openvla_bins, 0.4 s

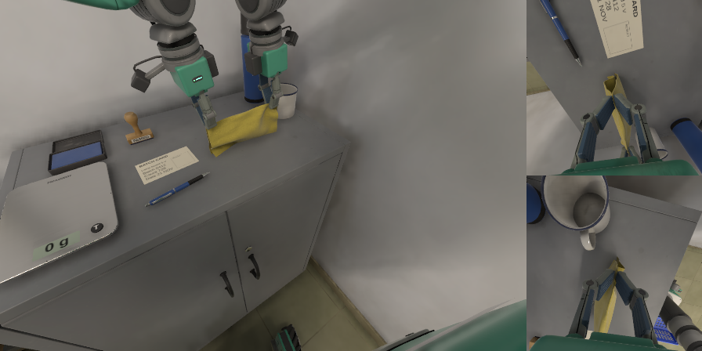R 20 -183 521, 10 60 79, 58 61 -54, 4. L -118 -116 450, 11 60 79, -58 -61 54, 3. Base. Camera 1226, 0 -72 -70

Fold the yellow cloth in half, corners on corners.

146 158 120 140 121 131 13 146 158 120 139 121 132 13 128 128 128
